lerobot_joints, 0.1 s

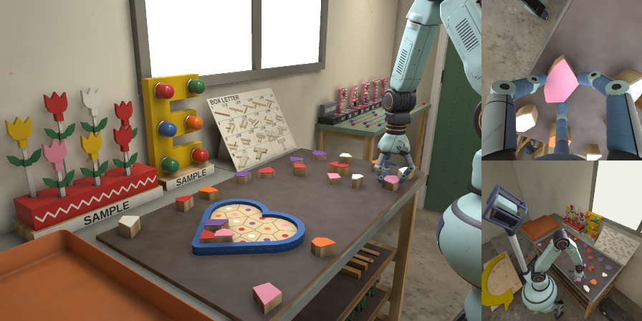R joints 31 25 134 10 17 -45, 291 -178 43, 0 1 -100, 100 9 0, 51, tips 0 -34 146, 30 17 146, -28 16 146. Torso joints 308. Base. Camera -68 1015 481, 61 -73 -31, -77 -64 -2
{"j1.pos": 30.5, "j2.pos": 24.7, "j3.pos": 133.7, "j4.pos": 10.0, "j5.pos": 17.5, "j6.pos": -45.1, "grip.pos": 36, "thumb_x.pos": 0.0, "thumb_y.pos": -33.6, "thumb_z.pos": 146.3, "index_x.pos": 29.8, "index_y.pos": 17.0, "index_z.pos": 146.4, "middle_x.pos": -28.1, "middle_y.pos": 16.3, "middle_z.pos": 146.3, "t1.pos": 307.9, "forward.pos": 0.0, "left.pos": 0.0, "turn_left.pos": 0.0}

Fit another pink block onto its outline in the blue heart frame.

{"j1.pos": 30.5, "j2.pos": 22.0, "j3.pos": 133.9, "j4.pos": 8.8, "j5.pos": 19.9, "j6.pos": -45.6, "grip.pos": 25, "thumb_x.pos": 0.0, "thumb_y.pos": -28.7, "thumb_z.pos": 144.9, "index_x.pos": 23.5, "index_y.pos": 13.4, "index_z.pos": 144.7, "middle_x.pos": -21.7, "middle_y.pos": 12.7, "middle_z.pos": 144.2, "t1.pos": 307.9, "forward.pos": 0.0, "left.pos": -0.1, "turn_left.pos": 0.0}
